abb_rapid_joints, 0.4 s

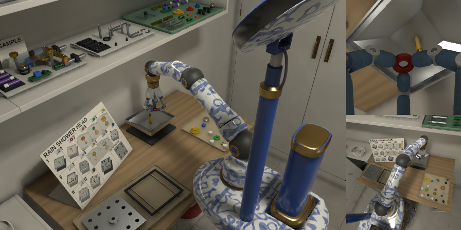R joints 11 57 -3 54 3 70 -33, 660 -137 141, -1 0 -100, 95 33 -1, 24, tips 0 -19 132, 17 10 131, -17 10 131. Torso joints 578. Base. Camera -332 851 1118, 53 -61 -59, -76 -65 -2
MoveAbsJ [11.4,56.8,-3.3,53.7,2.9,70.1,-33.2], vmax, fine, tool0;
g_MoveTo 23.6;
Set_thumb [0.0,-19.5,131.7];
Set_index [17.5,9.9,131.3];
Set_middle [-17.0,10.3,131.5];
Set_torso [577.6];
Set_base [0.0,0.0,0.0];

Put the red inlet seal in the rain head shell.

MoveAbsJ [9.5,60.0,-3.3,46.3,2.8,74.1,-30.4], vmax, fine, tool0;
g_MoveTo 8.8;
Set_thumb [0.0,-14.3,129.4];
Set_index [11.0,5.4,127.3];
Set_middle [-9.4,6.9,127.4];
Set_base [-0.1,0.1,0.0];
